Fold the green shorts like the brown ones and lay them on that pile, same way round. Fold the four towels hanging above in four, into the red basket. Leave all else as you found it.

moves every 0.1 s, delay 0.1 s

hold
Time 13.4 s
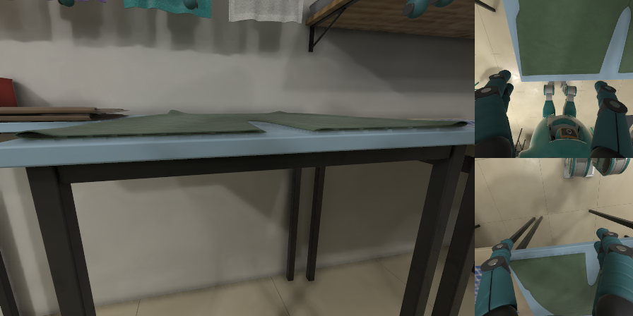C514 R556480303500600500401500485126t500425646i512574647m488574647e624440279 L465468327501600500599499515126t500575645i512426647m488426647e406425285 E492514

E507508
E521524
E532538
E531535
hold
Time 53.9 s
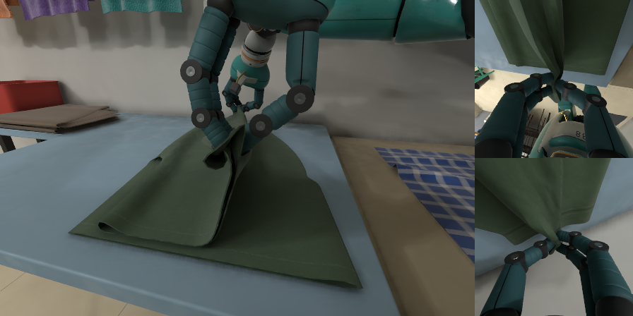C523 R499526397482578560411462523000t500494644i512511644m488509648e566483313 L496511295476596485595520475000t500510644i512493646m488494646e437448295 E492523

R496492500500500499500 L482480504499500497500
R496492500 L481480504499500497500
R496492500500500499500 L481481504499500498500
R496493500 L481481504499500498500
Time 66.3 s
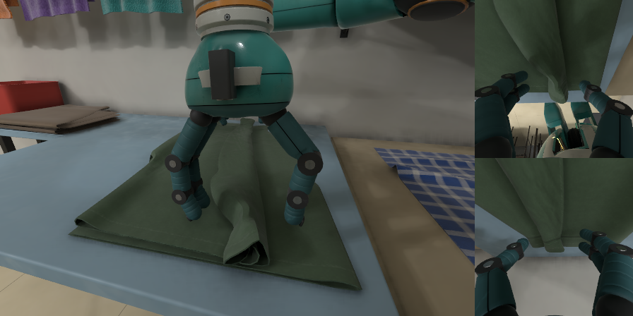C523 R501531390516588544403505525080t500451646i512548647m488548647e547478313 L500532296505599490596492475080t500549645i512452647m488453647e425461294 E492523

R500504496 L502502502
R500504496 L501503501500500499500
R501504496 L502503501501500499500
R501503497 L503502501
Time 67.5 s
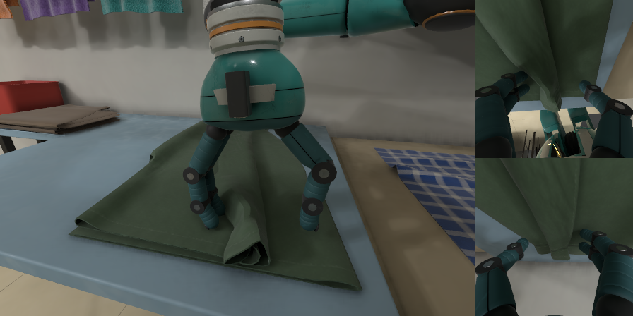C523 R503535385518588544404507525080t500451646i512548647m488548647e552481313 L504535297509599491596489475080t500549645i512452647m488453647e427464295 E492523

R505500498e507497501 L505499499
R505500498 L505499498
R506500499 L505500498
R505500499 L506501498
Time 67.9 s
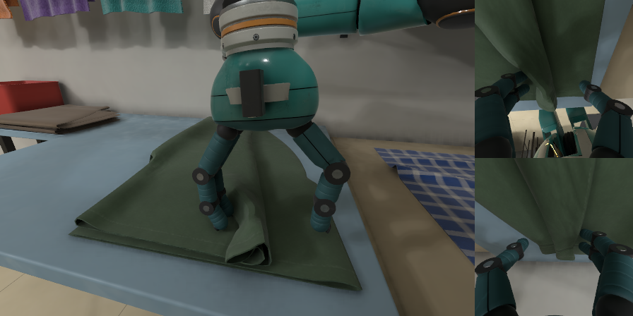C523 R506535385518588544404507525080t500451646i512548647m488548647e556480314 L507535296508599491596489475080t500549645i512452647m488453647e430464295 E492523

R505500499 L506500499
R506500499 L505500499
R506500498 L505500498
R505500498 L506500498
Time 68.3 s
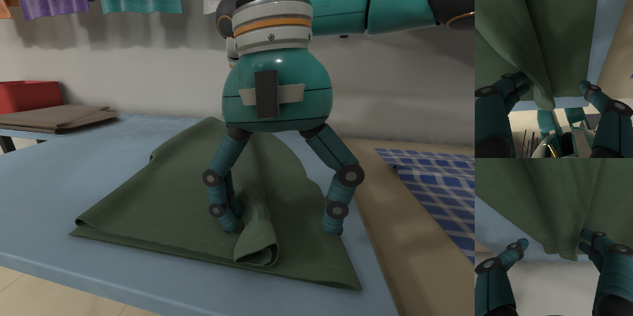C523 R509535384518588544404507525080t500451646i512548647m488548647e559481314 L509535296508599491596489475080t500549645i512452647m488453647e432464296 E492523

R506500499 L506500498
R506499499 L505500498
R505499499 L505500498
R505500498 L506500498
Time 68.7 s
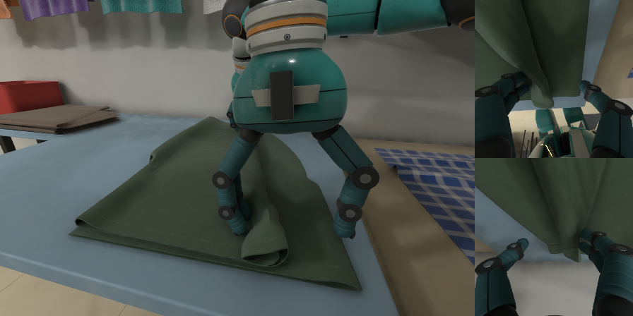C523 R511535384518588544404507525080t500451646i512548647m488548647e562481314 L512535295508599491596489475080t500549645i512452647m488453647e435464296 E492523

R506500498 L506499499
R506500499 L505499499
R505500499 L505500498
R505500499 L506500498
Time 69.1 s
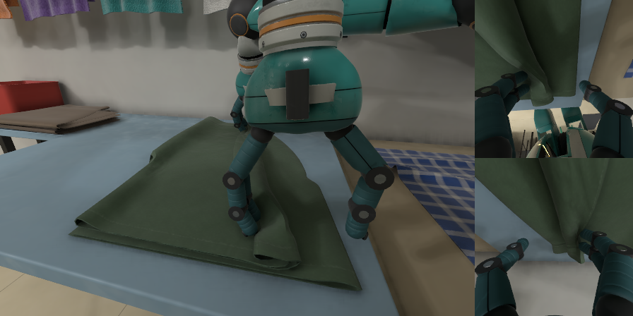C523 R513535383518588543404507525080t500451646i512548647m488548647e564481314 L514535294508599491596489475080t500549645i512452647m488453647e436464296 E492523

R506499499 L506500498
R506499499 L506499498
R505500498 L505499499
R505500498 L505500499
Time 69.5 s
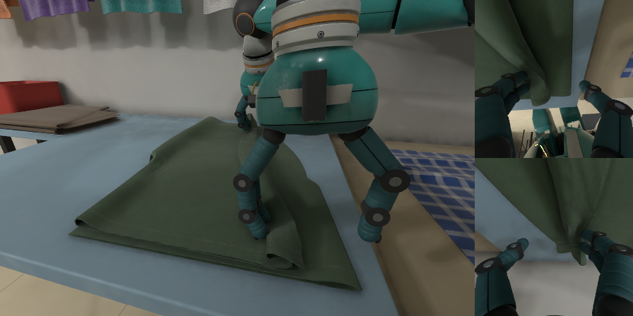C523 R516534383518588543404507525080t500451646i512548647m488548647e566481313 L516535294508599491596489475080t500549645i512452647m488453647e439465296 E492523

R505500499 L506500498
R505499499 L506500498
R503500499
hold
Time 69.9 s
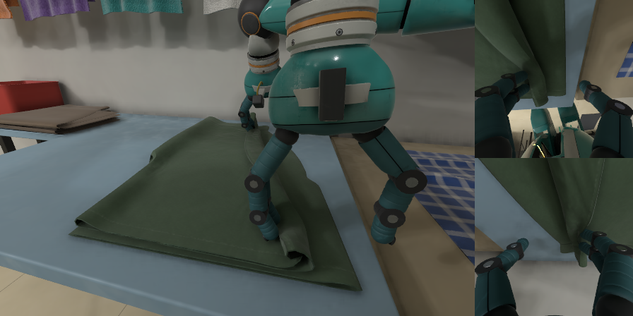C523 R518534382518588543404507525080t500451646i512548647m488548647e569481313 L519535293508599491596489475080t500549645i512452647m488453647e441465296 E492523

hold
hold
hold
hold
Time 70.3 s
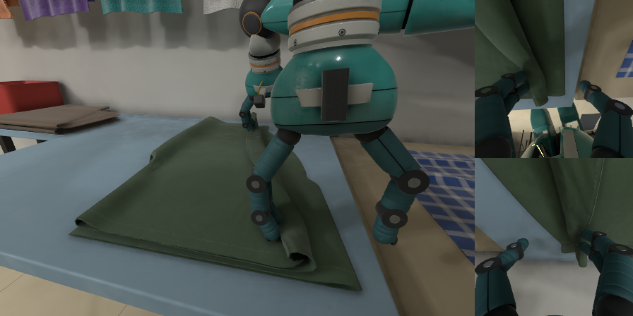C523 R518534382518588543404507525080t500451646i512548647m488548647e569481313 L519535293508599491596489475080t500549645i512452647m488453647e441465296 E492523

R502500499 L502500500
R504500499 L504499499
R506500499 L505499498
R506500499 L505500498
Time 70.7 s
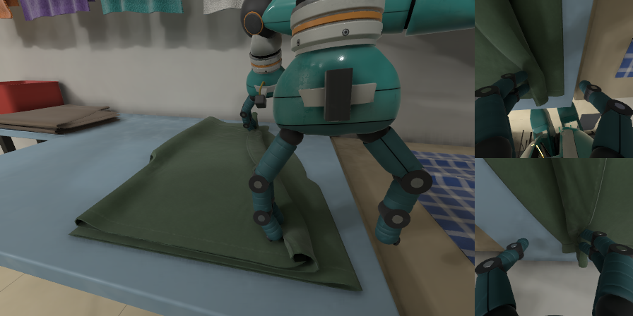C523 R519534381518588543404507525080t500451646i512548647m488548647e571481313 L520534293508599491596489474080t500549645i512452647m488453647e443465296 E492523

R506500498 L506500499499500500500
R505499498501500499500 L506500499
R505499498 L505500499
R506500499500500500500 L505500498
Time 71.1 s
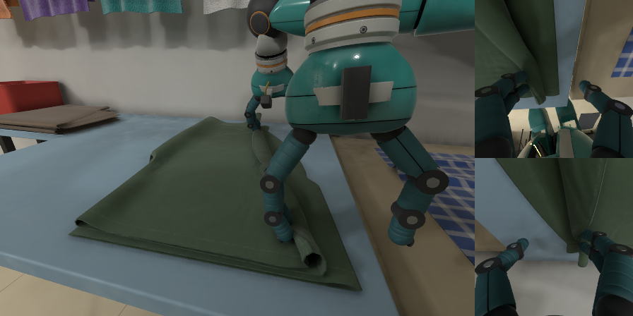C523 R521534381518588544404507525080t500451646i512548647m488548647e573481312 L522534292508599490596489475080t500549645i512452647m488453647e445465296 E492523

R506500499 L505500498
R505500498 L505500499i500501500
R505500498 L505500499
R505500498 L505500498
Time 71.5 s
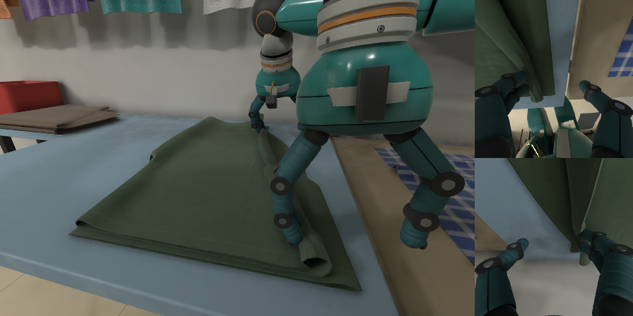C523 R524534380518588544403507525080t500451646i512548647m488548647e576481312 L525534292508599490596489475080t500549645i512451647m488453647e447465296 E492523

R506500498 L505500498
R506500498 L505500498
R505499498 L506500498
R505499498 L506500499i500502500
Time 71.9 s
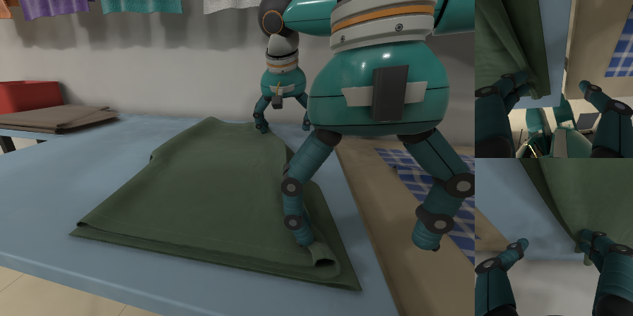C523 R526534379518588544404507525080t500451646i512548647m488548647e579481311 L527534291508599490596489475080t500549645i512451647m488452647e450465296 E492523

R505499498 L505500499
R505500498 L505500498
R505500498 L505500498
R506499498 L505500499
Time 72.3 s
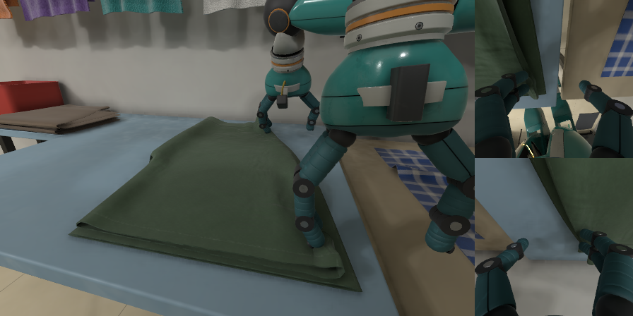C523 R528534378518588544404507525080t500451646i512548647m488548647e580481311 L529534290508599490596489475080t500549645i512453647m488452647e451465296 E492523

R506499498 L505499499
R506500498 L505499498
R505499498 L505499498
R505499499 L506499499i500499500
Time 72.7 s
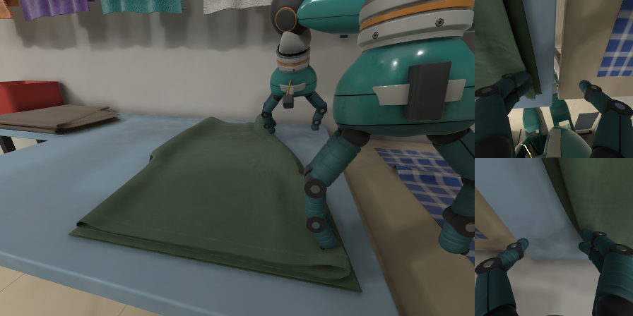C523 R531534377518588544404507525080t500451646i512548647m488548647e583481310 L531534290508599490596489474080t500549645i512453647m488452647e454465296 E492523

R505499499 L505499499
R505499498e506495499 L505499498
R505498498 L505498498
R505497498 L505498499
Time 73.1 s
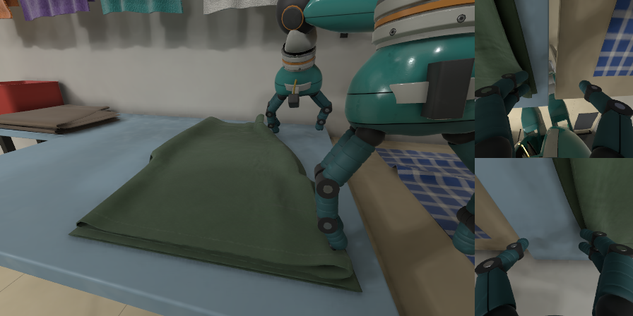C523 R533533377518588544404507525080t500451646i512548647m488548647e585480310 L533533289508599490596489475080t500549645i512452647m488452647e456465295 E492523

R505497498 L505498499
R504497498 L504497499
R504497498 L504496499
R504496498 L503496499
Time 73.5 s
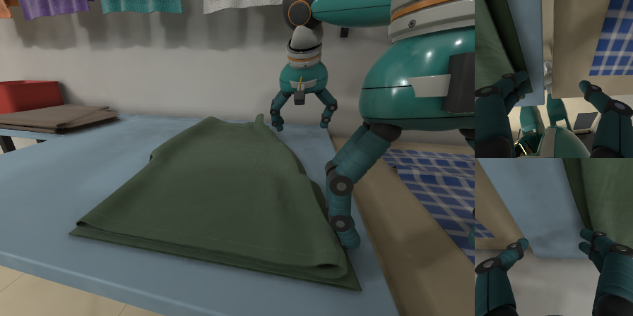C523 R535532376518588544404507525080t500451646i512548647m488548647e587479309 L535532289508599490596489475080t500549645i512452647m488452647e458464295 E492523

R504496498501500500500 L503496499
R503496499 L503496500
R503496499 L503496500
R503495498 L503495500
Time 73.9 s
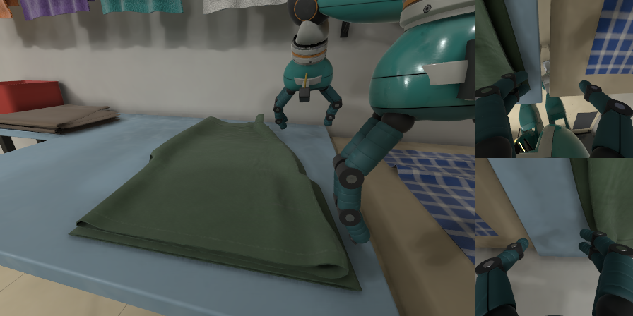C523 R537530375518588544404507525080t500451646i512548647m488548647e590478308 L537530289509599490596489475080t500549645i512452647m488452647e459463295 E492523

R503495498 L503495500
R503495499 L502495500
R502496499 L502496500
L501498500
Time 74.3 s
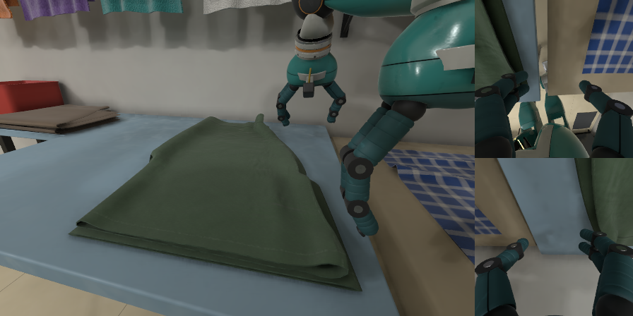C523 R538528375518588544404507525080t500451646i512548647m488548647e591477308 L538528289508599490596489474080t500549645i512452647m488452647e460462295 E492523

hold
hold
R495500502 L495499502
R490500503 L490497503500499501500e493492501
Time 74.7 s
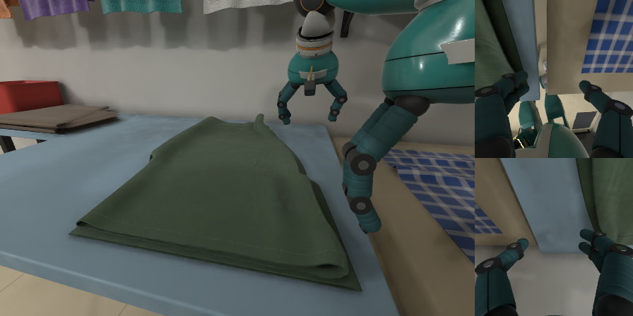C523 R538528375518588544404507525080t500451646i512548647m488548647e591477308 L538528289508599490596489475080t500549645i512452647m488452647e460462295 E492523

R487500505 L487496505501499501500e489493502
R486500506501500500500 L486496506502500501500e488495502
R485502506 L484496506e486496502
R484500508501500501500 L483494507501500501500
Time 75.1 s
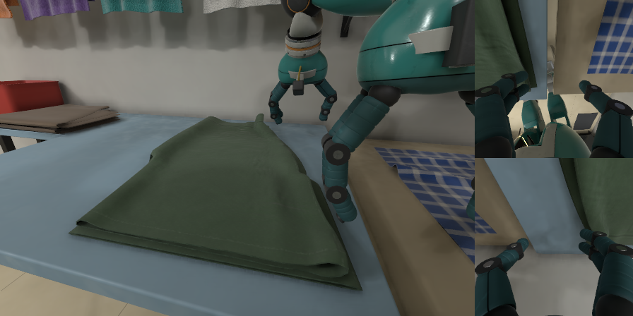C523 R532528377518587545403507525080t500451646i512548647m488548647e585477310 L532526291507599492596491475080t500549645i512452647m488452647e454459296 E492523

R483502508501500501500 L481495507501500502500
R481501509 L479495508502500502500
R481501510502500501500 L478494508
R482501510 L478494509502500501500
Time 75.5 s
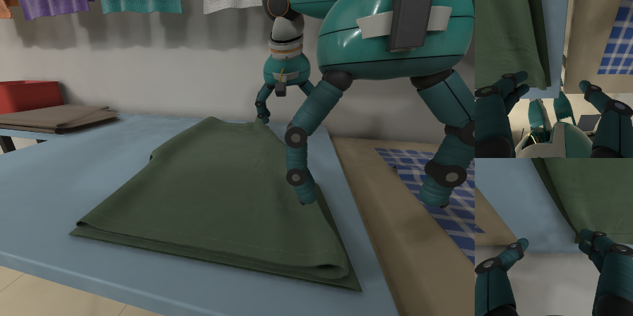C523 R526528380517587546403506525080t500451646i512548647m488548647e579478312 L525524293505600494597493475080t500549645i512452647m488452647e449457296 E492523

R482502511 L478494509502500502500
R482503514 L478493508502500502500
R483504516 L479493508
R486505517 L479494508501500502500
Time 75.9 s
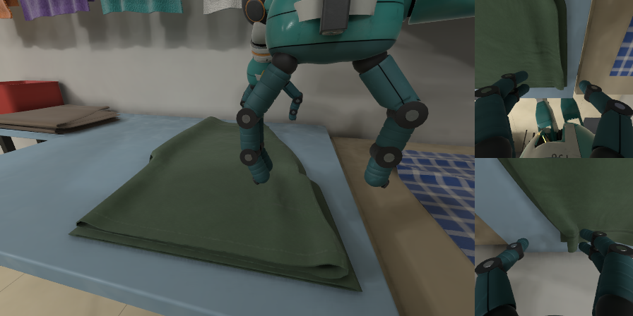C523 R517529386517587547403505526080t500451646i512548647m488548647e566479314 L514521297503600497597496475080t500549645i512452647m488452647e438454296 E492523

R491506516 L480495507502500502500
R497506514500500501500 L482495507
R501506513 L484495507501500501500
R504505512 L485496506501500501500
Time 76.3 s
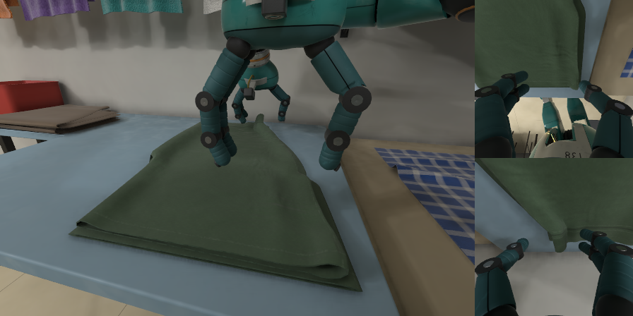C523 R514531393516587547403504526080t500451646i512548647m488548647e558479314 L505518300502600498597498475080t500549645i512452647m488452647e431452294 E492523

R506504511 L487496505501500501500
R505504509 L489497504501500501500
R503503505 L494498502
hold
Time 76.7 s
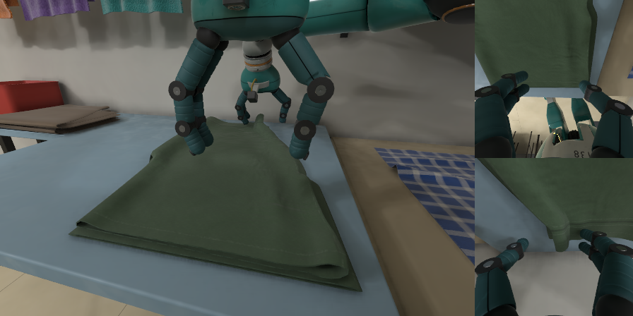C523 R515533397516587547403504526080t500451646i512548647m488548647e556479314 L500517302500600500597500475080t500549645i512452647m488452647e427452294 E492523

hold
hold
R501500500
R502500500
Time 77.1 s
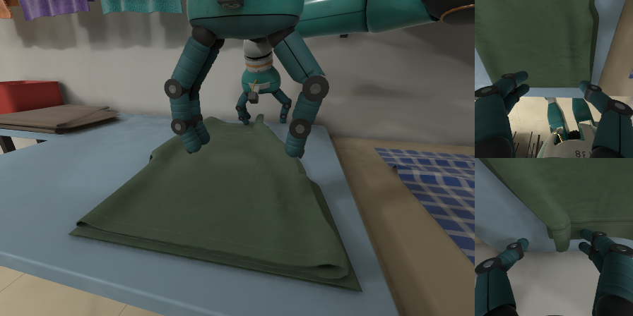C523 R516533397516587547403504525080t500451646i512548647m488548647e556479314 L500517302500600500597500475080t500549645i512452647m488452647e427451294 E492523

R504500500
R505500499
R505501499
R505501499
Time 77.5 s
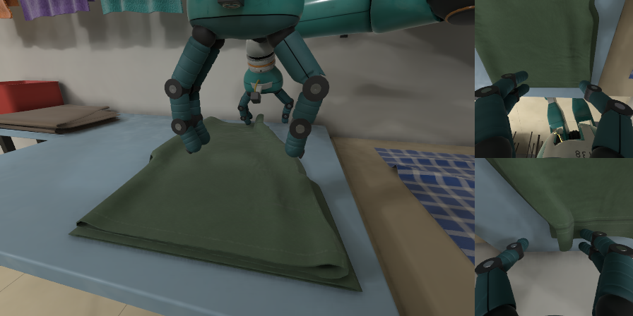C523 R517533397516587547403504526080t500451646i512548647m488548647e559480314 L500517302500600500597500475080t500549645i512452647m488452647e427451294 E492523

R506501499
R506500499
R505500499
R505500499
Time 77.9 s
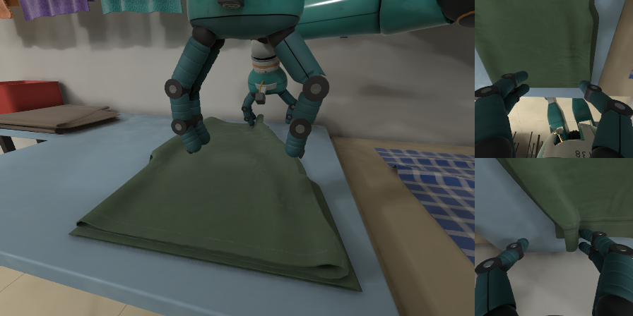C523 R519534397516587547403504526080t500451646i512548647m488548647e561480314 L500517302500600500597500475080t500549645i512452647m488452647e427451294 E492523

R505501499501500500500
R506501499
R506501498
R505501498
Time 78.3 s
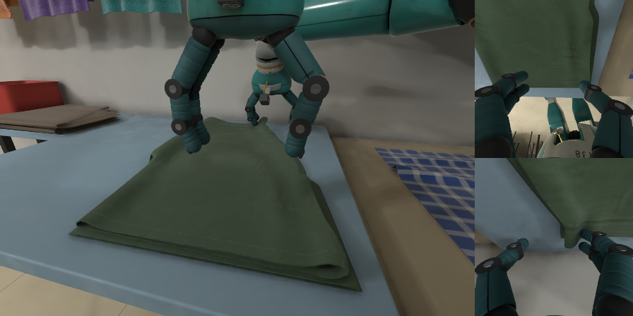C523 R522534396516586548403504526080t500451646i512548647m488548647e565480314 L500517302500600500597500475080t500549645i512452647m488452647e427451294 E492523

R506501499
R506501499
R505500499
R505500499
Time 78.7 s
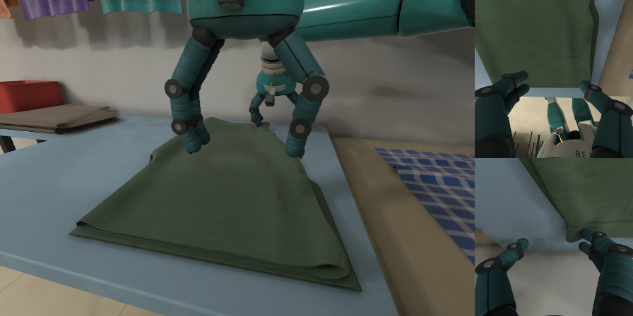C523 R524535396516586548403504526080t500451646i512548647m488548647e567481313 L500517302500600500597500475080t500549645i512452647m488452647e427451294 E492523

R506501498
R506501498
R506501498
R505500499
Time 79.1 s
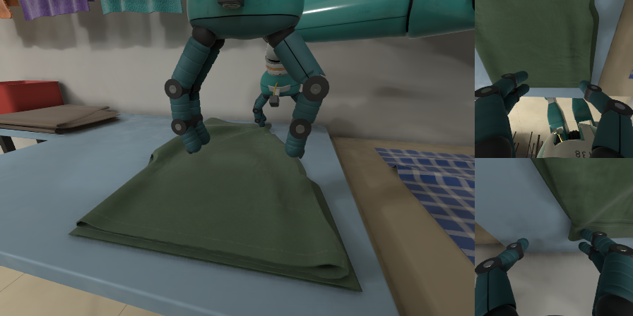C523 R527535395516586548403504526080t500451646i512548647m488548647e570481313 L500517302500600500597500475080t500549645i512452647m488452647e427451294 E492523

R506500499
R506500499
R506500498i500499500
R505500498e507496500
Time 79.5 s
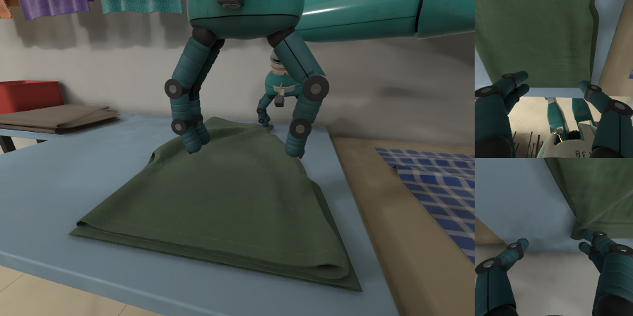C523 R529535394516586548403504526081t500451646i512549646m488548647e573481313 L500517302500600500597500475080t500549645i512452647m488452647e427451294 E492523

R506500499
R506499499
R505499498i500498500
R505500498
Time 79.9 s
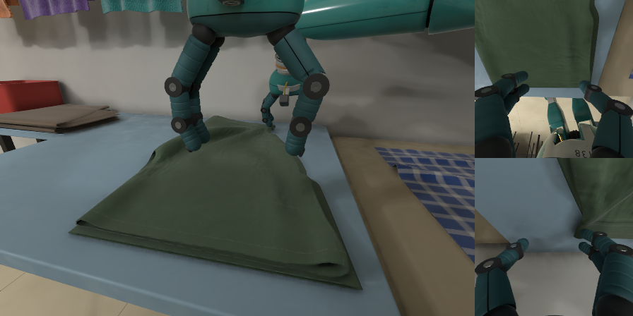C523 R532534394516586548403504525080t500451645i512549646m488548647e576480312 L500516302500600500597500475080t500549645i512452647m488452647e427451294 E492523

R505498498i500499500
R504497498
R504496498
R504496498
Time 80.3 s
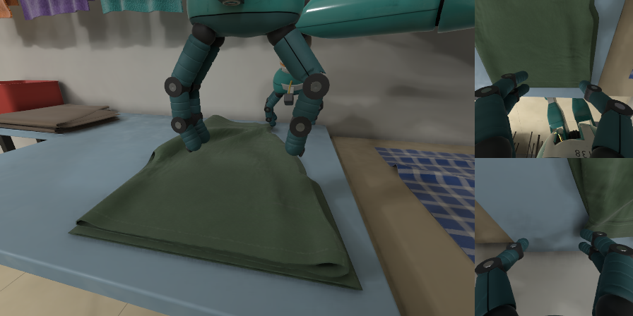C523 R533534393516586548403504526080t500451645i512548646m488548647e577479312 L500516302500600500597500475080t500549645i512452647m488452647e427451294 E492523

R504496498
R503496498
R502495499
R502495499
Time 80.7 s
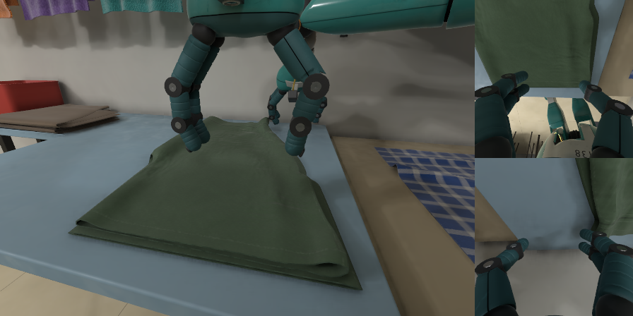C523 R535532392516586548403504526080t500451645i512548646m488548647e580479312 L500516302500600500597500475080t500549645i512452647m488452647e427451294 E492523

R501496499
hold
hold
hold
